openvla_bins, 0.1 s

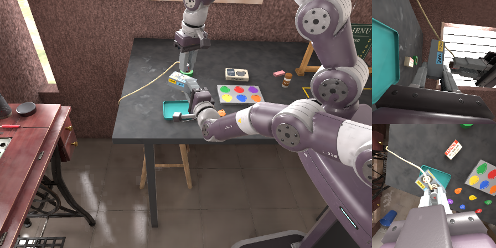R 2 -196 900, -14 70 70, 81 -32 49, 19. L 11 -130 923, -34 -67 66, 15 -73 -66, 34. Camera 660, 5 -73 -69

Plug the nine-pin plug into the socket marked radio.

126 127 128 124 142 141 0 128 128 128 128 128 128 0
